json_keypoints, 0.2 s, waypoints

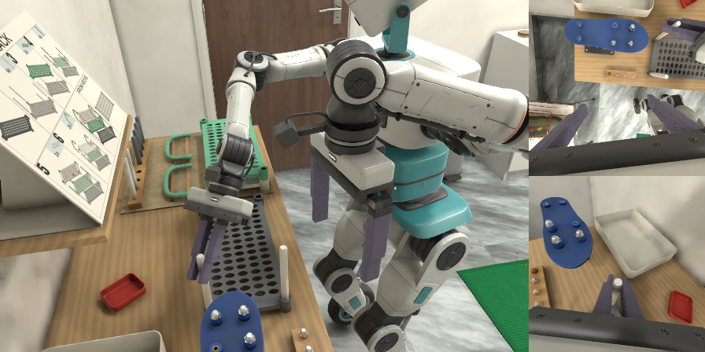R 629 192 156, 53 47 -71, 67 -74 0, 15. L 439 400 345, 0 0 -100, 0 -100 0, 128. Base. Camera 709 802 786, -29 -78 -56, -92 39 -5
{"right": {"points": [565.9, 135.6, 241.0, 617.4, 205.3, 156.2, 640.5, 179.4, 156.1]}, "left": {"points": [438.8, 399.7, 464.6, 439.0, 325.6, 344.6, 438.8, 473.6, 344.5]}, "base": [0.0, 0.0, 0.000]}

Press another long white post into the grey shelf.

{"right": {"points": [565.9, 135.8, 228.2, 622.3, 199.8, 143.2, 635.6, 184.9, 143.2]}, "left": {"points": [438.7, 399.7, 464.7, 438.9, 325.6, 344.7, 438.7, 473.6, 344.6]}}
